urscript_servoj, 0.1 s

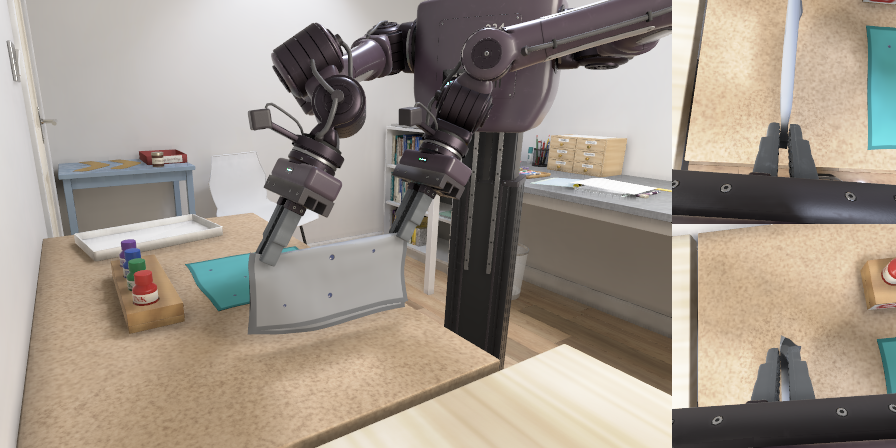R joints 71 7 -59 48 -76 -60 142, 698 -102 144, 44 -25 -86, -50 -86 -1, 8. L joints 96 29 -107 109 -53 -22 134, 515 6 145, 43 -26 -86, -51 -86 0, 9. Torso joints 729. Base. Camera 1130 250 335, -83 -49 -27, -50 86 0
servoj([1.2391, 0.1156, -1.0283, 0.8374, -1.3234, -1.0474, 2.4794]) # right
rq_move(237) # right
servoj([1.6785, 0.5032, -1.8761, 1.8946, -0.9238, -0.3792, 2.3393]) # left
rq_move(235) # left
set_torso([0.729])
set_base([0.000, 0.000, 0.0000])

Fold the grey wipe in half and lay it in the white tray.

servoj([1.2949, 0.0923, -0.9739, 0.8120, -1.4392, -1.0677, 2.5322]) # right
rq_move(242) # right
servoj([1.7428, 0.5097, -1.8273, 1.9199, -1.0027, -0.3169, 2.3891]) # left
rq_move(245) # left
set_base([0.000, 0.000, 0.0002])
